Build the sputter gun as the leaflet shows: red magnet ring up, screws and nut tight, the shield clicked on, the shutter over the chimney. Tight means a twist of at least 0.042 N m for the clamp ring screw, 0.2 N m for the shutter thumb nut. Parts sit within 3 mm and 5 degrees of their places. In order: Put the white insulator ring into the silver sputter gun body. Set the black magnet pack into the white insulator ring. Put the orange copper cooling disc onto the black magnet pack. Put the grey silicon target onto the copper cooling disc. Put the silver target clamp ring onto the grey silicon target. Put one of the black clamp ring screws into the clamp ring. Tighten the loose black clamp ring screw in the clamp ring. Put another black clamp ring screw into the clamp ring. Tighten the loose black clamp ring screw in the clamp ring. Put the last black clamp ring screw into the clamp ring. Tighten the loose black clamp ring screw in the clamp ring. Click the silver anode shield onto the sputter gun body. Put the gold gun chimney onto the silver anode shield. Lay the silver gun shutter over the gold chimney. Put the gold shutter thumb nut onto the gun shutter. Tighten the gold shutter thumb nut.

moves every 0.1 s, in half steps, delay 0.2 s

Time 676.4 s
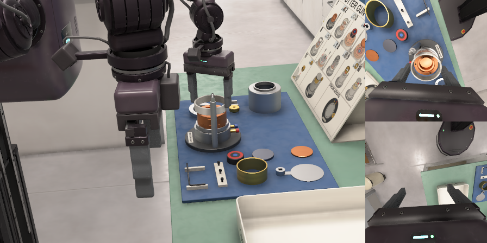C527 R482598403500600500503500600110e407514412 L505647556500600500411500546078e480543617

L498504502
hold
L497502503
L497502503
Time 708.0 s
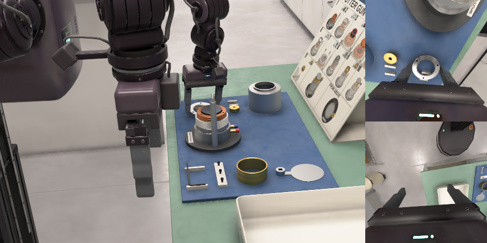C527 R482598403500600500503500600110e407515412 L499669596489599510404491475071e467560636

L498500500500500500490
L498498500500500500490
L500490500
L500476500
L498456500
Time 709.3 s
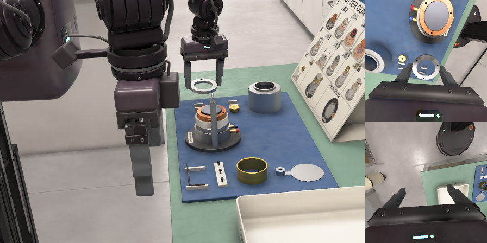C527 R482598403500600500503500600110e407514412 L501646582493600507403495476070e468550634

L509502414492502492500e540500452
L505508441493502495500e529504465
L502512471
L500508490
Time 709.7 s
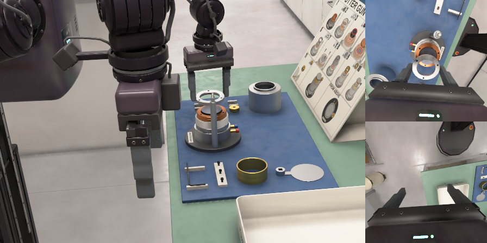C527 R482598402500600500503500600110e407514412 L505646560499600502402499479070e478548622

L498502500500500498500
L498498502
hold
hold
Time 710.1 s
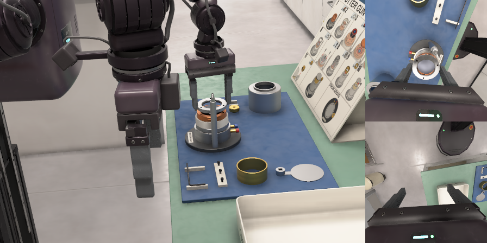C527 R482598403500600500503500600110e407514412 L505648556500600500402500479070e481549620

L497502503
L497504503
L497504505498502500500
L497504505
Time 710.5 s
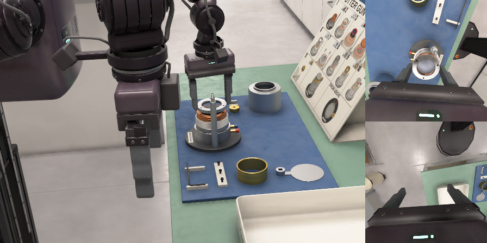C527 R482598403500600500503500600110e407514412 L505648556500600500402500479070e481549619

L497504503
hold
L498500500
L498502500
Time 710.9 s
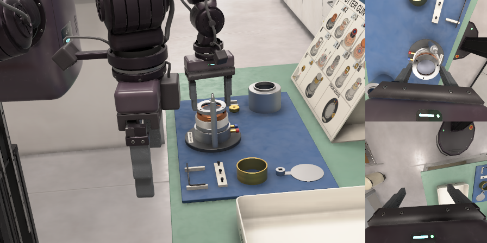C527 R482598403500600500503500600110e407514412 L505649557500600499402500480070e480550620

L498504502
L498504502
L498502502
hold
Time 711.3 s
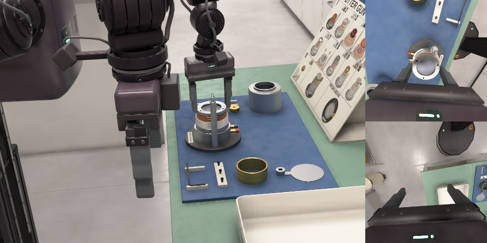C527 R482598403500600500503500600110e407514412 L505650556500600499402500480070e481550620

hold
hold
L498500502500500500510
L498500502500500500508
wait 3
